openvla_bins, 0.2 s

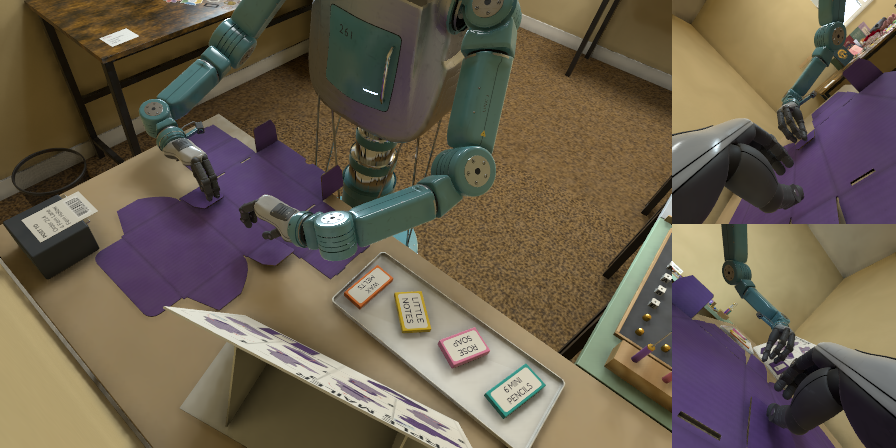R -279 -68 1027, 35 90 25, 51 4 -86, 18, tips 15 32 123, 21 65 125, 4 65 125. L -156 6 944, -47 35 81, 71 70 10, 24, tips 14 -26 125, 21 -65 125, 4 -65 125. Base. Camera 790, 8 -65 -76

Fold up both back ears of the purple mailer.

128 128 128 128 128 128 65 128 126 129 128 128 128 128 128 128 152 144 114 132 123 132 58 128 127 128 128 128 128 128 128 128 128 128 128
